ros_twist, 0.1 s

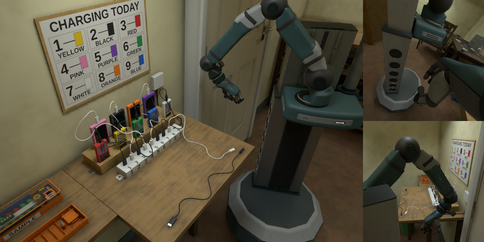R -9 -328 52, -28 14 -95, 49 87 -1, 13, tips 17 27 107, 17 67 108, 6 43 74. Base. Camera 1150 -323 749, -79 -18 -59, -23 97 0

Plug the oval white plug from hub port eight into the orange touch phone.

twist: {linear: {x: 0.000, y: 0.000, z: 0.000}, angular: {x: 0.00, y: 0.00, z: 0.00}}
gripper: {position: 0.013}
thumb: {thumb_x: 0.000, thumb_y: 0.000, thumb_z: 0.000}
index: {index_x: 0.000, index_y: 0.000, index_z: 0.000}
middle: {middle_x: 0.000, middle_y: 0.000, middle_z: 0.000}
cmd_vel: {linear: {x: 0.079, y: 0.000}, angular: {z: 0.00}}
